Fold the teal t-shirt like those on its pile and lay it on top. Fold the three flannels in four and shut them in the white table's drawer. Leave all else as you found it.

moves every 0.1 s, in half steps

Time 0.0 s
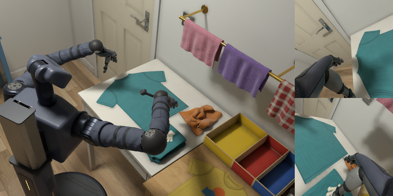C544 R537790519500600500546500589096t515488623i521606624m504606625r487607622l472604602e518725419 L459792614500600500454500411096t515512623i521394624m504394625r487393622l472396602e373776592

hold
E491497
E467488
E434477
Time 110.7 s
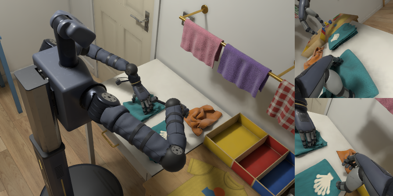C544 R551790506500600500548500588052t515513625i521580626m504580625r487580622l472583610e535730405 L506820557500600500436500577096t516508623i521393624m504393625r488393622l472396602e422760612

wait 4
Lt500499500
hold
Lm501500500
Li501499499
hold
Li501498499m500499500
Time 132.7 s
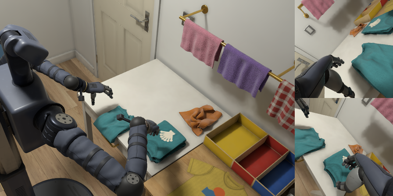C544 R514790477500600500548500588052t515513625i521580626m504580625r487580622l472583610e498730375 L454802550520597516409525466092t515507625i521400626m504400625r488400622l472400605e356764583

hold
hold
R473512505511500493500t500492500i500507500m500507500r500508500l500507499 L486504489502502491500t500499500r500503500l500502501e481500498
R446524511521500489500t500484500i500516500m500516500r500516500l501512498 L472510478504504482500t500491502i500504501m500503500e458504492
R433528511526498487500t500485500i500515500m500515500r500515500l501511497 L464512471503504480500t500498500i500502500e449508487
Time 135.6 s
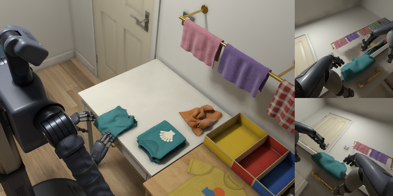C544 R463826495538547579520412543086t515496625i521597626m504597625r487597622l473598605e475782388 L439826524586547521454588489085t515503624i521403625m504403625r488402622l472402606e337784559

R502500504 L505500504
R505500509 L509500505
R507500511 L512500504
R505500509 L512500504
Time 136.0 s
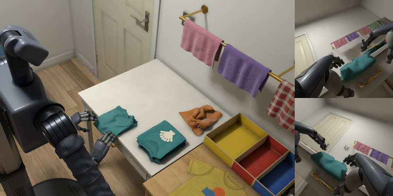C544 R464826496538548579520412543086t515496625i521597626m504597625r487597622l473598605e475782389 L441826525586547521454588489085t515503624i521403625m504403625r488402622l472402606e338785559

R505500509 L510500503
R507500511 L510500503
R507500511 L510500503
R505500509 L509500505
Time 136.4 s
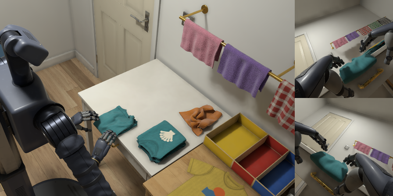C544 R466826499538547579520412543086t515496625i521597626m504597625r487597622l473598605e475783390 L443826526586547521454588489085t515503624i521403625m504403625r488402622l472402606e339785559

R505500509 L509500505
R505500509 L510500503
R505500509 L512500504
R504500511 L512500504
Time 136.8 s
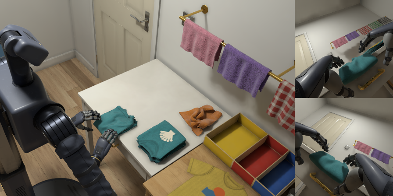C544 R467826501538547579520412543086t515496625i521597626m504597625r487597622l473598605e476783392 L446826527586547521454588489085t515503624i521403625m504403625r488402622l472402606e341786559

R504500511 L510500503
R505500509 L509500505
R505500509 L509500505
R505500509 L510500503
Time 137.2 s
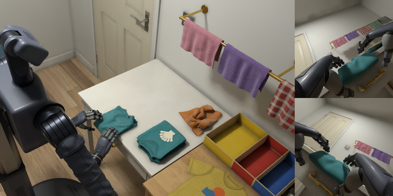C544 R468826503538547579520412543086t515496625i521597626m504597625r487597622l473598605e476784393 L448826528586547521454588489085t515503624i521403625m504403625r488402622l472402606e342786560

R505500509 L510500503
R505500509 L512500504
R505500509 L511500506
R507500511 L509500505
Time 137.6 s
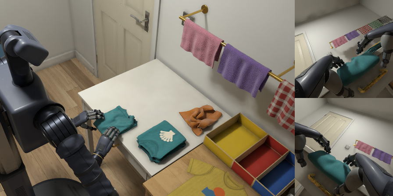C544 R469826505538547579520412543086t515496625i521597626m504597625r487597622l473598605e476784394 L450827529586547521454588489085t515503624i521403625m504403625r488402622l472402606e343786560

R506500512 L510500503
R504500511 L512500504
R505500509 L512500504
R505500509 L510500503
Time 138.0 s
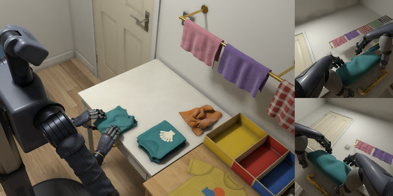C544 R470827507538547579520412543086t515496625i521597626m504597625r487597622l473598605e476785396 L453827529586547521454588489085t515503624i521403625m504403625r488402622l472402606e345787560

R505500509 L509500505
R505500509 L509500505
R505500509 L510500503
R505500509 L510500503
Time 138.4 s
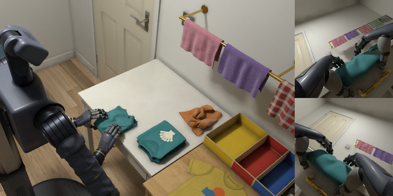C544 R472827510538547579520412543086t515496625i521597626m504597625r487597622l473598605e477785397 L455827530586547521454588489085t515503624i521403625m504403625r488402622l472402606e346787560

R505500509t500499500l500499501 L510500503
R502500507t500504500i500498500m500499500r500495500l500496502 L508500503
R500500503t500509501i500496501m500497500
Rt500509501i500496501
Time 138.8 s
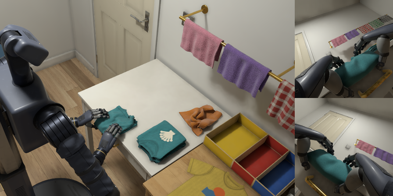C544 R472827511538547579520412543078t515502625i521594626m504595625r487593622l473594607e477786398 L456827531586547521454588489085t515503624i521403625m504403625r488402622l472402606e347787560

Rt500504500i500497500r500497500l500498501
Rt500499500i500499500m500499500l500498501
Ri500501499m500499500r500497500l500497501 Lt500498500i500501500m500501500
R498498499t500504500i500498500m500497500 L498496499t500494500i500505500m500505500r500504500l500503501
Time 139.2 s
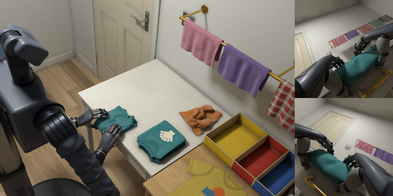C544 R472827511538547579520412543076t515503625i521593626m504594625r487590622l473591608e477786398 L456827531586547521454588489083t515502624i521404625m504404625r488403622l472402606e347787560

R500492497t501512500i500494500m500496500 L497492498i500505500
R498490496t501514500i500492501m500495500 L494490498t500495500i500505500m500505500r500504500
R498490496t500513499i500492500m500494500r500497500l500497501 L494490498t500495500i500505500m500505500r500505500l500505502
R497492498t500510498i500492499m500493499r500494500l500494501 L496492499t500495500i500505500m500505500l500512503
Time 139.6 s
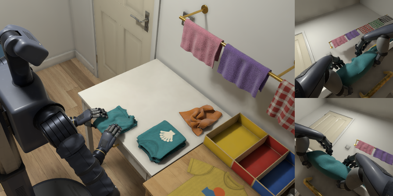C544 R472825510538547579520412543055t516517625i521584626m504588625r487588622l472590609e477785397 L455825530586547521454588489071t515496624i521410625m504410625r488408622l472406607e346787560

R498492496t500511497i500491498m500491499r500490500l500491500 L497492498t500495500i500505500m500505500r500505500
R497494495t500511497i500489498m500489499r500488500l500489500 L497492498t500495500i500505500m500505500r500505500l501507501
R497494495t500510498i500490499m500490500r500490500l500491500 L496494499t500495500i500505500m500505500r500505500l500504500
R497494495t500508499i500492500m500492500r500492500l500492500 L494496498t500495500i500505500m500505500r500505500l500504500
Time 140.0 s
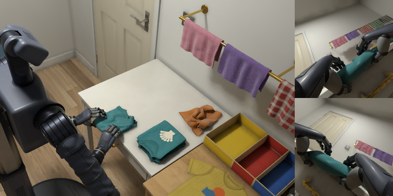C544 R471823509538548579520412543027t516531622i521571624m504574624r487574622l473576609e477784396 L454823530586547521454588489056t515489624i521418625m504417625r488415622l472419610e345786561

R498496496t500507499i500493500m500493500r500493500l500494500 L494496498t500496500i500505500m500505500r500505500
R497498495t500507499i500493499m500494500r500493500l500494500 L494496498t500496500i500505500m500505500r500505500l500504500
R495496496t500506499i500494499m500494500r500494499l500494500 L494496498t500496500i500505500m500505500r500505500
R497496495t500506499i500494499m500495500r500494499l500494500 L495498496t500496500i500505500m500505500r500505500l500504500
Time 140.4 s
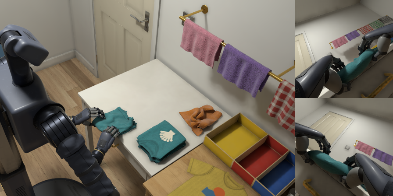C544 R470822508538548579520412543014t516537622i521565624m504566624r487566622l472568609e477784395 L453822530586547521454588489045t515484624i521424625m504424625r488422622l472423610e344786561

R497498495t500506498i499494499m500495499r500495500l500495500 L495498496t500496500i500505500m500505500r500505500l500504500
R497498495t500506498i499494499m500496499r500496500l500496500 L494498498t499496500i500505500m500505500r500505500l500504500
R497498495t500506498i500494498m500496499r500496500 L494498498t499496500i500505500m500505500r500505500l500504500
R497500495i500494499l500498500 L494500498t500496500i500505500m500505500r500505500l500505500
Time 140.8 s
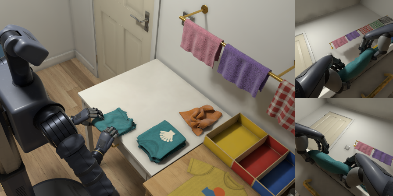C544 R470822507538547579520412543010t516538621i521563624m504563624r487561622l472563609e477784394 L452822529586547521454588489034t515480624i521430625m504430625r488428622l472428610e343785561

R497502495t500507498 L494500498t500496500i500505500m500505500r500505500l500505500
R495502493i500493499m500497500r500498500l500499500 L492502497t500495500i500505500m500505500r500505500l500506500
R495504493t500508498i500493498l500498500 L492502497t500495500i500505500m500505500r500505500l501506500
R495504493m500496499r500497500 L492504497t500495500i500505500m500505500r500505500l501506500
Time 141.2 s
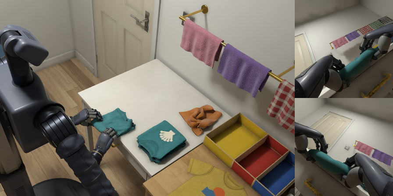C544 R469823506538547579520412543010t516538622i521562625m504562625r487560622l472561609e477783394 L450823528586547521454588489024t515475625i521436626m504436626r488434622l472436610e342785560

R495504493t500509498i500492498m500496499 L494504498t500495500i500506500m500505500r500505500l500506500
R495504493t500510497m500496499l500499500 L494504498t500495500i500506500m500506500r500505500l500506500
R495504493m500496499r501497499l500499500 L494504498t499494500i500507500m500506500r500506500l500506500
R497504495i499491497m500495498l500498500 L496504499t499493499i500507499m500507499r500506500l500506500
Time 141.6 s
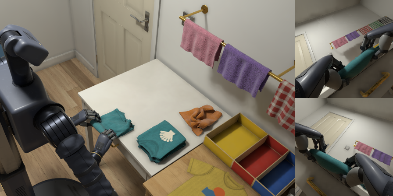C544 R468823504538547579520412543009t516538622i521562625m504561625r487559622l472560609e476784393 L449823528586547521454588489016t516472625i521441626m504441626r488440622l472443610e342785560

Rt500511496r500497499 Lt499492499i500509499m500507499r500506500l500506499
L498502499t499492499i500508499m500507499r500506500l500506499
Lt499498499i500508498m500507499r500506500
Li500505499m500508499r500506499
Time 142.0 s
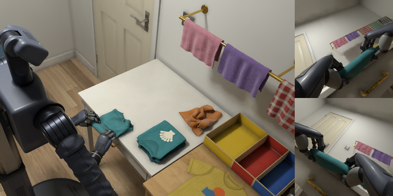C544 R467824504538547579520412543009t516538622i521562625m504561625r487559622l472558609e476784393 L449824527586547521454588489010t515471625i521445627m504446627r488447622l472450609e342786560

Lt500495499m500506499r500506499
Lt500486497i499507497m500503497
Lt501479495i499511496m500504496
Lt501475493i499513495m500506496
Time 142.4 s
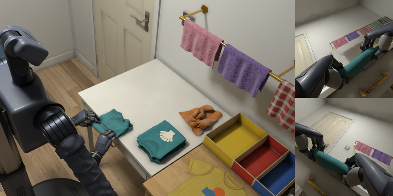C544 R467824504538547579520412543009t516538622i521562625m504561625r487559622l472558609e476784393 L449824527586547521454588489007t516468625i522446627m504447626r487452622l472451609e342786560

hold
Li498514495m501507497
hold
Lm501508497
Lt501478492i497514494
Lt501477492m501508496
R500496500499502502500 L502494501498500503500
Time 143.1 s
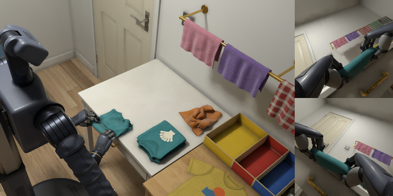C544 R467824504538547579520412543009t516538622i521562625m504561625r487559622l472558609e476784393 L449824527586547521454588489006t516468625i520447626m504447627r487452622l472451609e342786560

R502488501497502508500e510492497 L500486503495500506500i500515495
R504480501494500511500e513486493 L500480503493498509500
R503476502493500509500 L503478502493500509500
R503476502493500509500 L503474502493500509500
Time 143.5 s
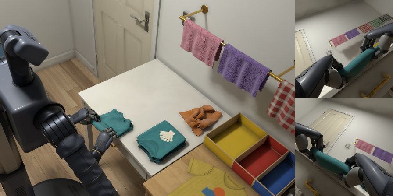C544 R468820505536553577526415546008t516538622i521562625m504560625r487558622l472558609e478781391 L449820528583553519449585485006t516468625i521447626m504447627r488452622l472451609e340784562

R503474502493500509500 L502472504493500509500
R506470502491500511500 L505470504490500513500e496484518
R509468505488500516500 L508468506488500516500e499482520
R511464509485500519500 L509466507485500519500e499480520
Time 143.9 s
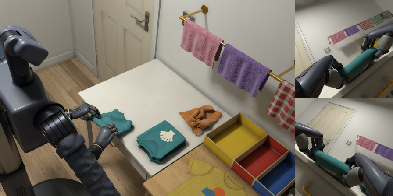C544 R469814505530562573534422552008t516538622i521562625m504560624r487558622l472558609e480778389 L450814529577562515441578478006t516468625i521447626m504447627r488452622l472451609e339780565

R513462510485500519500 L510462510484500520500e503480522
R514462511484500520500 L513462513484500520500
R516460512484500520500 L517460514485500519500
R517460514484500520500 L519460515484500520500
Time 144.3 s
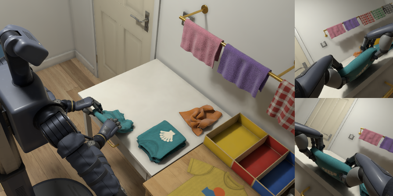C544 R471807507520574565544434561008t516538623i521562625m504560624r487558622l472558609e485774389 L453806531567574507431566470006t516468625i521447626m504448627r488453622l472451609e340776570

R520462513485500519500 L518462516482500519500
R522464515484500520500 L519464518482500519500
R522464517483500522500 L524464519483500522500
R527464521481500524500 L527466521481500524500
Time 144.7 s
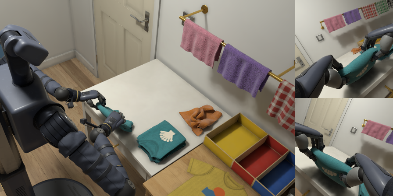C544 R475799511508583555553450568008t516538623i521562625m504560624r487557622l472558609e493768394 L457799534555583497422550462006t516468625i521447626m504448626r488453622l472451609e347771577

R531468525480500522500e548458536 L530466524481500524500
R533468526480500522500e546454542 L530468526481500524500
R533468526481500524500e541454538 L532468528481500524500
R531466525481500524500 L530468526481500524500
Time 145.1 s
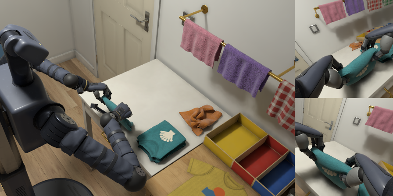C544 R482792516493590543560469574008t516538623i521562625m504560624r487557622l472558609e502759402 L463792539540590485415530456005t516468625i521447626m504448626r488453622l472451609e357763584

R528466522483500522500 L530466524483500522500
R526468518484500520500 L527466521484500520500
R525470517485500519500 L525468517485500519500e538460517
R526468515486500517500 L523468516486500517500
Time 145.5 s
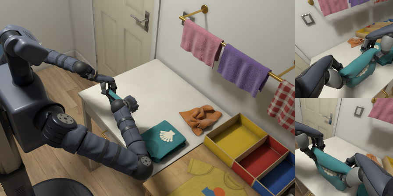C544 R487785520479593531563488577008t516538623i521561625m504560624r487557622l472558609e508751409 L468785543526593473412511454005t516468625i521447626m504448626r488453622l472451609e366754588

R527468514488500516500 L524470514488500516500
R525470510488500516500 L526470513488500516500
R524470509488500516500 L524470509488500516500
R522472505489500514500 L521470506489500514500
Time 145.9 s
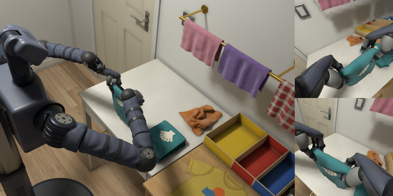C544 R492779522468592523564503577008t516538623i521561625m504560624r487557622l472558609e511745414 L473779546515592464412496453005t516468625i521447626m504448626r488453622l472451609e374749589

R518474499487500513500 L517474501489500514500
R516476492489500511500 L515476494489500514500
R516476487491500511500 L516476487491500511500
R519478479494500508500 L517478478494500508500
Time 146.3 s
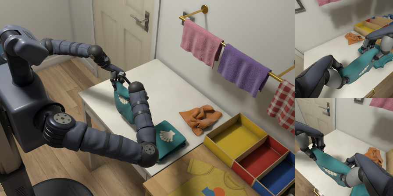C544 R495774521461591516563514576008t516538623i521561625m504560624r487557622l472558609e512740415 L476774545507590458412485454005t516468625i521447626m504448626r488453622l472451609e382746589

R525480471494500508500 L522478472495500506500
R529482467494500508500 L526482467495500506500
R531482464495500506500 L531482464495500506500
R525488471496500505500 L524488473495500506500
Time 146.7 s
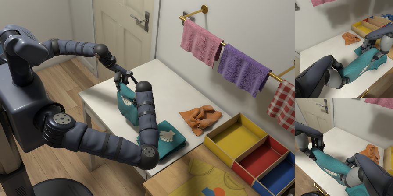C544 R501769514455589512562521576008t516538623i521561625m504560624r487557622l472558609e512738410 L482769537502589454413478455005t516468625i521447626m504448626r488453622l472451609e392744586

R510494487 L510494487
hold
hold
hold
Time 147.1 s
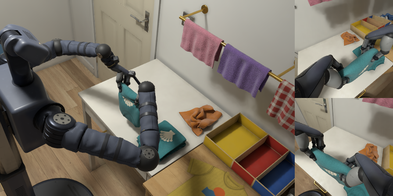C544 R502768513454588511562523575008t516538623i521561625m504560624r487557622l472558609e512737409 L484768536500588453414476455005t516468625i521447626m504448626r488453622l472451609e394744585

R501500498
hold
R502500497 L501500498
hold
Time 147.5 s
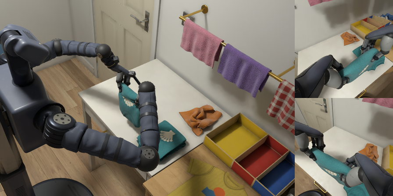C544 R503769512454588511562523575008t516538623i521561625m504560624r487557622l472558609e512737409 L484769536500588453414476455005t516468625i521447626m504448626r488453622l472451609e394744585

hold
hold
hold
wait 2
R496500499 L496498499 B502500499
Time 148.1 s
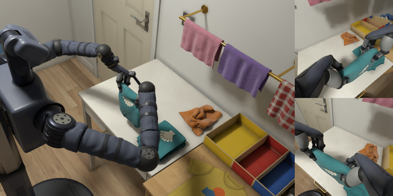C544 R503769512454588511562523575008t516538623i521561625m504560624r487557622l472558609e512737409 L484769536501588453414476455005t516468625i521447626m504448626r488453622l472451609e394744585

R492500497 L492498497 B504500498
R492500494 L490500497 B505500497
R489500494 L488502496 B506500496
R487500495 L485500493 B508500495
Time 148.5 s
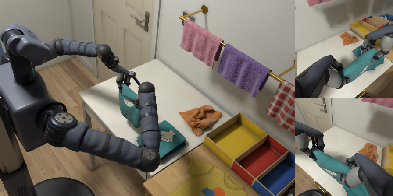C544 R503769512454588511562523575008t516538623i521561625m504560624r487557622l472558609e513737408 L484769535500588453413477456005t516468625i521447626m504448626r488453622l472451609e395744587

R483500492500498500500 L481498492500498500500 B510500494
R481500493 L478500493e485494509 B511500493
R479500494499498502500e501492496 L475500493500498500500 B512500493
R475498493 L472500494500498500500 B513500492
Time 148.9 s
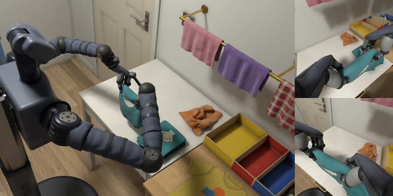C544 R503769511454588511563523574008t516538623i521561625m504560624r487557622l472558609e515737407 L485768535501588453413477456005t516468625i521447626m504448626r488453622l472451609e399743591

R472498494500496500500 L469500492 B514500491
R470500493 L468500493499498502500 B515500491
R472500494500496500500 L468500494499496502500 B516500491
R469500495 L466500493500496500500 B516500491
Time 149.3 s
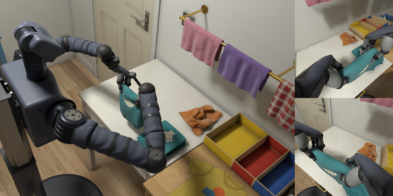C544 R504769510454588512563523574008t516538623i521561625m504560624r487557622l472558609e519736407 L485769534500588453413477456005t516468625i521447626m504448626r488453622l472451609e403744596

R467500494500496500500 L464500492 B516500490
R467500494500496500500 L462498491500498500500 B516500490
R467500495500496500500 L464498492499496502500 B517500490
R467500495499496502500 L466500494499496502500 B517500491
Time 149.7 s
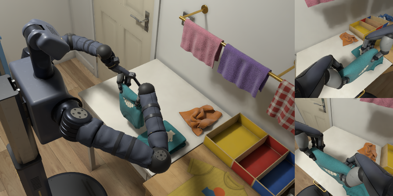C544 R503769510455588512563522574008t516538623i521561625m504560624r487557622l472558609e523737408 L485768534500588453413477457005t516468625i521447626m504448626r488453622l472451609e408744601

R469500496499496502500 L464500496 B516500491
R471500497500496500500 L466500494500498500500 B515500491
R469498497500496500500 L467500493500496500500 B514500491
R472498496 L468500494 B513500492
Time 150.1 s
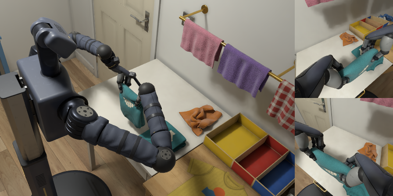C544 R503769510454588512563523574008t516538623i521561625m504560624r487557622l472558609e527737409 L485769534500588453413477457005t516468625i521447626m504448626r488453622l472451609e413745606

R476500497500496500500 L470500495500498500500 B513500492
R478500498 L473500498500496500500 B512500493
R479500499 L478500498 B510500494
R481498500500498500500 L478498498501498503500 B509500495
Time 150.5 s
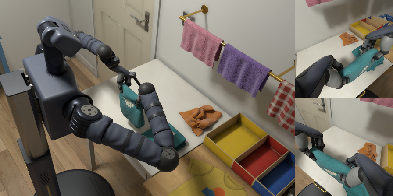C544 R503769511454588512563523574008t516538623i521561625m504560624r487557622l472558609e530738410 L485769535500588453413477456005t516468625i521447626m504448626r488453622l472451609e417745609

R484498500500496500500 L480498498 B508500496
R488500500 L484500500500498500500 B506500497
R490500501 L490500501 B504500498
R493498500500498500500 L492498502 B502500498
